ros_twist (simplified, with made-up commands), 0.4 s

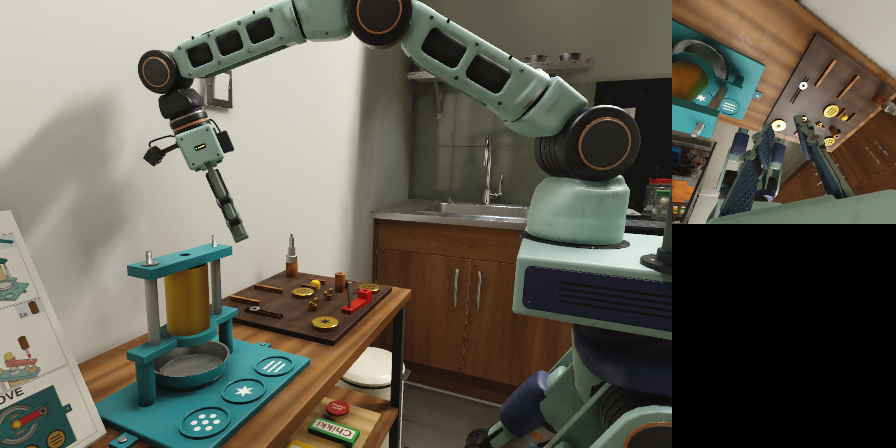R 568 162 208, -26 -26 -93, 70 -72 1, 35. Base. Camera 78 727 339, 45 -88 -17, -89 -46 1

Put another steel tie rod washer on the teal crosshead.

twist: {linear: {x: 0.030, y: -0.103, z: -0.115}, angular: {x: 0.20, y: -0.35, z: -1.07}}
gripper: {position: 0.035}
cmd_vel: {linear: {x: 0.000, y: 0.000}, angular: {z: 0.000}}
